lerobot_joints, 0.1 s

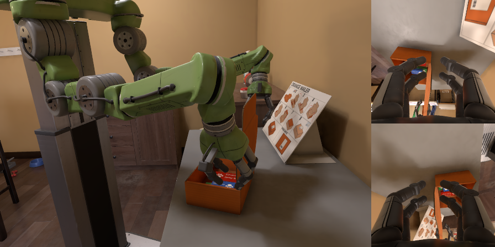R joints 14 19 64 21 154 136 -50, 606 -224 978, 4 41 -91, -99 14 2, 27, tips 19 -21 146, 18 22 146, -18 21 147, -18 -22 147. L joints 14 21 57 29 80 -141 -124, 609 223 979, 3 -41 -91, 99 13 -2, 27, tips 19 22 147, 18 -22 147, -18 -22 147, -18 21 147. Torso joints 727. Base. Camera 722 -707 1255, -40 87 -29, 92 39 -7
{"right_j1.pos": 14.1, "right_j2.pos": 18.7, "right_j3.pos": 64.4, "right_j4.pos": 21.1, "right_j5.pos": 154.3, "right_j6.pos": 135.5, "right_j7.pos": -49.9, "right_grip.pos": 22, "right_thumb_x.pos": 18.6, "right_thumb_y.pos": -21.4, "right_thumb_z.pos": 146.3, "right_index_x.pos": 18.4, "right_index_y.pos": 21.9, "right_index_z.pos": 146.4, "right_middle_x.pos": -18.4, "right_middle_y.pos": 21.4, "right_middle_z.pos": 146.6, "right_ring_x.pos": -18.4, "right_ring_y.pos": -21.9, "right_ring_z.pos": 146.5, "left_j1.pos": 13.8, "left_j2.pos": 20.6, "left_j3.pos": 57.3, "left_j4.pos": 29.0, "left_j5.pos": 79.7, "left_j6.pos": -140.5, "left_j7.pos": -123.9, "left_grip.pos": 22, "left_thumb_x.pos": 18.8, "left_thumb_y.pos": 21.5, "left_thumb_z.pos": 146.9, "left_index_x.pos": 18.4, "left_index_y.pos": -21.9, "left_index_z.pos": 146.8, "left_middle_x.pos": -18.4, "left_middle_y.pos": -21.7, "left_middle_z.pos": 146.7, "left_ring_x.pos": -18.4, "left_ring_y.pos": 21.4, "left_ring_z.pos": 146.7, "t1.pos": 726.7, "forward.pos": 0.0, "left.pos": 0.0, "turn_left.pos": 0.0}

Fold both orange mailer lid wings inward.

{"right_j1.pos": 12.6, "right_j2.pos": 17.2, "right_j3.pos": 65.2, "right_j4.pos": 22.5, "right_j5.pos": 154.7, "right_j6.pos": 135.2, "right_j7.pos": -48.7, "right_grip.pos": 18, "right_thumb_x.pos": 18.7, "right_thumb_y.pos": -18.4, "right_thumb_z.pos": 146.3, "right_index_x.pos": 18.4, "right_index_y.pos": 17.9, "right_index_z.pos": 146.4, "right_middle_x.pos": -18.4, "right_middle_y.pos": 17.4, "right_middle_z.pos": 146.7, "right_ring_x.pos": -18.4, "right_ring_y.pos": -17.9, "right_ring_z.pos": 146.5, "left_j1.pos": 12.2, "left_j2.pos": 20.1, "left_j3.pos": 57.5, "left_j4.pos": 29.8, "left_j5.pos": 79.2, "left_j6.pos": -139.9, "left_j7.pos": -123.9, "left_grip.pos": 17, "left_thumb_x.pos": 18.8, "left_thumb_y.pos": 16.5, "left_thumb_z.pos": 146.9, "left_index_x.pos": 18.4, "left_index_y.pos": -17.9, "left_index_z.pos": 146.8, "left_middle_x.pos": -18.4, "left_middle_y.pos": -17.7, "left_middle_z.pos": 146.7, "left_ring_x.pos": -18.4, "left_ring_y.pos": 17.4, "left_ring_z.pos": 146.7, "t1.pos": 726.6, "forward.pos": 0.0, "left.pos": -0.1, "turn_left.pos": 0.0}
